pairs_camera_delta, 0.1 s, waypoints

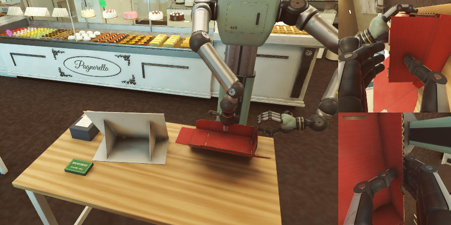R 307 73 1300, 16 47 87, 24 -87 43, 0, tips 0 -5 142, 23 9 147, 0 9 147, -23 9 147. L 439 59 1151, -92 6 39, 25 85 47, 35, tips 0 27 145, 23 -26 147, 0 -26 147, -23 -26 147. Base. Camera 1642, -3 -83 -55

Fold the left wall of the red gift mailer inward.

R: position x=+0 y=+4 z=+4 rotation rx=+0.1 ry=+0.0 rz=+0.1 thumb thumb_x=+0 thumb_y=+18 thumb_z=-9 index index_x=+0 index_y=-19 index_z=-9 middle middle_x=+0 middle_y=-20 middle_z=-11 ring ring_x=+0 ring_y=-19 ring_z=-10 | L: position x=-10 y=+13 z=+8 rotation rx=-0.1 ry=-0.1 rz=-0.7 thumb thumb_x=+0 thumb_y=+0 thumb_z=+0 index index_x=+0 index_y=+0 index_z=+0 middle middle_x=+0 middle_y=+0 middle_z=+0 ring ring_x=+0 ring_y=+0 ring_z=+0 | base forward=+0 left=+0 turn_left=+0.0
